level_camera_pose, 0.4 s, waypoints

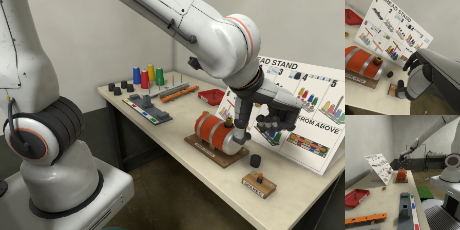R 211 299 448, 8 99 6, 86 -10 50, 22, tips 24 36 155, 24 97 157, 9 62 105, -14 57 93, -30 55 84. Base. Camera 431, -1 46 89, 100 1 0
R553575362508599506586490550022t500500500i500500500m500500500r500500500l500500500 B500500500

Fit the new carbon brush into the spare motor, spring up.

R557589351508600504586491550023r500500499
